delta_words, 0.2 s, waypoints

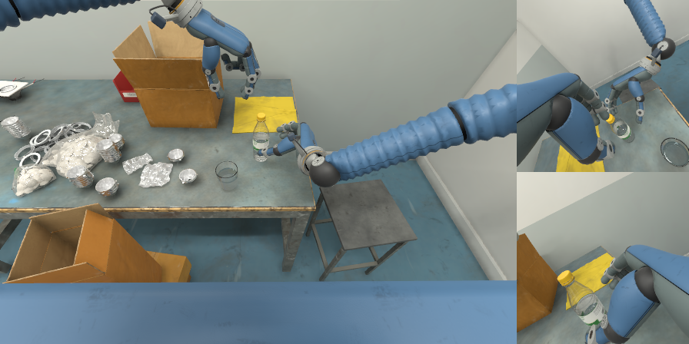R 57 590 648, -67 56 49, 57 -2 82, 111, tips 27 6 198, 37 143 200, 7 143 200, -22 144 194. L -81 388 663, 0 100 1, -99 0 -15, 50, tips 27 -37 198, 41 -113 200, 11 -113 199, -18 -65 106. Camera 712, 0 77 64, 100 0 0

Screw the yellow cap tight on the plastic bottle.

R right 34 up 27 near 24 tipaway 0 open 1t500500500i500500500m500500500r500500500 L right 0 tipaway 0t500501500i500499500m500500500r500500500
